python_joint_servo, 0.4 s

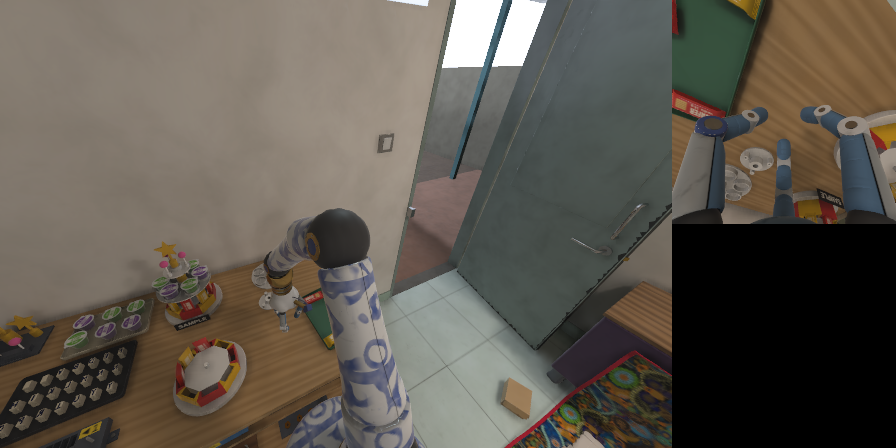R joints 13 29 19 111 -13 42 -77, 499 20 92, -1 1 -100, -1 100 1, 43, tips 0 -29 146, 26 15 147, -26 15 147. Torso joints 526. Base. Camera 34 106 771, 72 -42 -56, -50 -87 1
arm.servo_j([0.223, 0.504, 0.325, 1.940, -0.222, 0.729, -1.351])
arm.gripper.move(0.043)
arm.move_thumb(0.000, -0.029, 0.146)
arm.move_index(0.026, 0.015, 0.147)
arm.move_middle(-0.026, 0.015, 0.147)
torso.move(0.526)
base.move(0.000, 0.000, 0.000)

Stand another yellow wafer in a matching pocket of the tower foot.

arm.servo_j([0.399, 0.582, 0.270, 1.916, -0.235, 0.669, -1.620])
arm.gripper.move(0.044)
arm.move_thumb(0.000, -0.030, 0.146)
